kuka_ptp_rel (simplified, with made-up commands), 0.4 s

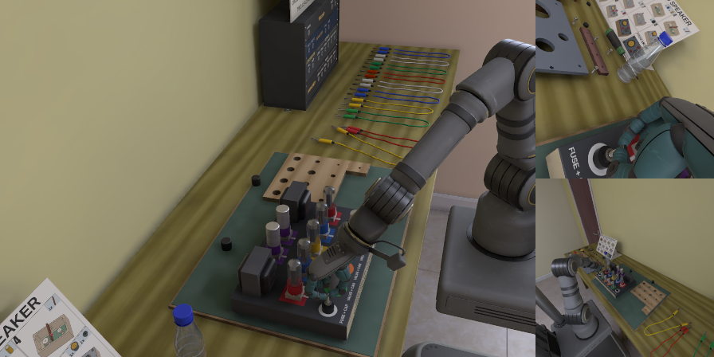R joints -47 11 5 114 -37 24 52, 362 349 82, 0 0 -100, 87 50 0, 0, tips 15 30 90, 16 45 92, 6 37 57. Torso joints 459. Base. Camera 194 988 781, 32 -77 -55, -94 -35 -5

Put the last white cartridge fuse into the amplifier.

PTP_REL {A1 -0.96, A2 1.14, A3 -1.06, A4 0.99, A5 -2.73, A6 -1.78, A7 3.02}
GRIP(0.3)
